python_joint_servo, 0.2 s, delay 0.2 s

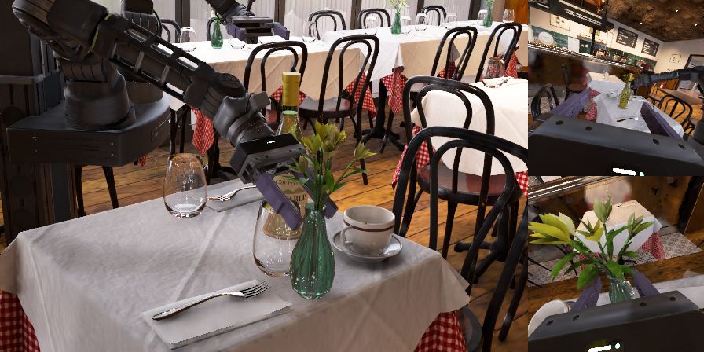R joints -90 -43 -115 100 44 -37 92, 558 -677 891, 61 -59 -53, -69 -72 0, 64. L joints -65 -20 -86 137 59 58 45, 417 109 1059, 37 -92 -7, -93 -38 -1, 110. Torso joints 494. Camera 550 -1591 1261, -7 94 -32, 100 8 3
right.servo_j([-1.570, -0.750, -2.003, 1.748, 0.766, -0.641, 1.613])
right.gripper.move(0.064)
left.servo_j([-1.141, -0.355, -1.500, 2.397, 1.038, 1.014, 0.779])
left.gripper.move(0.110)
torso.move(0.494)

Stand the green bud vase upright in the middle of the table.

right.servo_j([-1.632, -0.820, -2.041, 1.649, 0.755, -0.627, 1.570])
left.servo_j([-1.144, -0.356, -1.503, 2.397, 1.038, 1.015, 0.779])
